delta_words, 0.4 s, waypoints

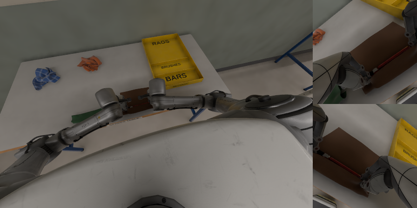R -29 624 307, 4 95 -31, -24 31 92, 0, tips 19 55 132, 28 61 137, 5 53 131, -11 47 61. L -201 625 263, 11 95 -30, 23 -32 -92, 0, tips 19 -53 133, 28 -57 137, 3 -53 131, -11 -47 60. Base. Camera 1462, 0 90 44, 100 0 0

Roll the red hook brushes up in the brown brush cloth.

R down 2 away 1 tipnear 2 tipright 1t504534478i492473488m500491495r500500499 L down 1 away 2 tipnear 2 tipright 1t505464477i490526487m503509494r500500500 B500500500
